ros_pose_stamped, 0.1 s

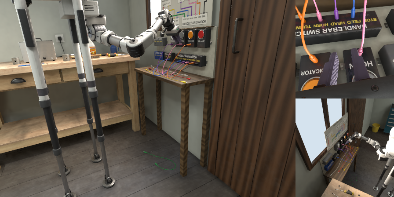R 783 -188 1011, 63 9 -77, -13 99 0, 24. Base. Camera -113 -1271 1061, 46 82 -33, 86 -50 -5
pose: {position: {x: 0.7828, y: -0.1879, z: 1.0114}, orientation: {x: -0.062, y: 0.939, z: 0.024, w: 0.336}}
gripper: {position: 0.0243}
base: {forward: 0.0000, left: 0.0000, turn_left: 0.000}

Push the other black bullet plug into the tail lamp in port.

pose: {position: {x: 0.7579, y: -0.1358, z: 1.0006}, orientation: {x: -0.139, y: 0.934, z: 0.053, w: 0.324}}
base: {forward: -0.0001, left: 0.0001, turn_left: 0.000}
